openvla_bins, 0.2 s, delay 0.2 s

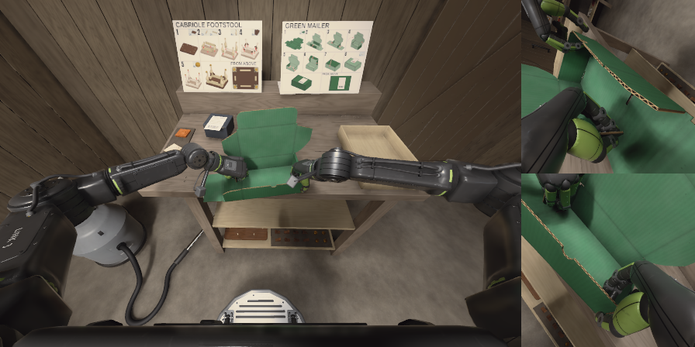R 140 42 619, 8 65 76, -35 -69 63, 23, tips 15 28 125, 24 66 125, 6 66 125, -10 40 66, -22 39 59. L -84 17 690, 2 27 96, -100 -2 3, 0, tips 13 -33 124, 22 -43 123, 6 -47 122, -10 -44 55, -22 -42 51. Base. Head 0 49. Camera 1408, 0 -66 -75

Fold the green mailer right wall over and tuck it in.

128 128 128 128 128 128 53 128 128 128 128 128 128 128 128 128 128 128 128 128 128 128 128 128 128 128 128 128 0 128 128 128 128 128 128 128 128 128 128 128 128 128 128 128 128 128 128 128 128
